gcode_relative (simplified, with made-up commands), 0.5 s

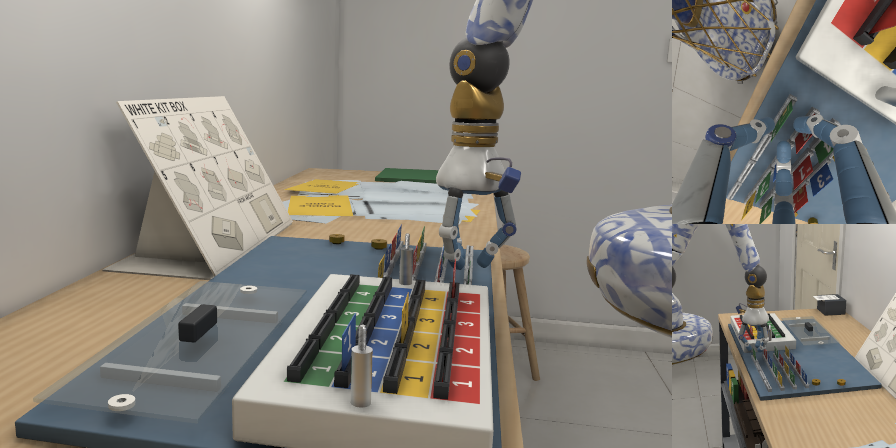R 372 -48 72, 0 1 -100, 100 1 0, 27, tips 0 -21 146, 19 11 146, -19 10 146. Base. Camera 360 818 298, 21 -95 -21, -97 -22 2

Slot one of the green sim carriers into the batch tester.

G91 G1 X-0.6 Y-0.3 Z-14.3 A0.0 B0.1 C-0.4 S9.7
M100 (thumb) 0.0 5.8 0.0
M100 (index) -3.3 -1.7 0.1
M100 (middle) 3.2 -1.7 0.1
